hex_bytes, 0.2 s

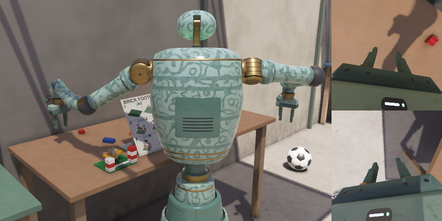R 664 585 1822, 0 100 -1, -81 0 59, 50. L -574 585 1756, -1 100 0, 60 1 80, 50. Base. Camera 692, 0 28 96, 100 1 0

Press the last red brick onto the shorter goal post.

8008008008008008008C68008008008008008008A781782A7AF
